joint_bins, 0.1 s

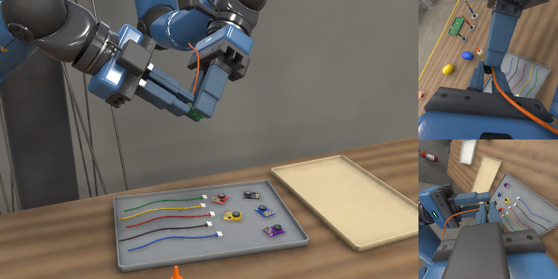R joints -6 5 112 43 -83 2, 527 -16 234, 36 72 -60, 35 -70 -63, 9. L joints -8 9 107 40 -86 92, 539 8 222, 31 -69 -66, -89 5 -46, 21. Torso joints 801. Base. Camera 1019 -391 455, -69 60 -41, 66 75 1

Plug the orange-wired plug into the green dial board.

128 128 129 126 128 128 64 128 128 128 128 128 128 0 128 128 128 128
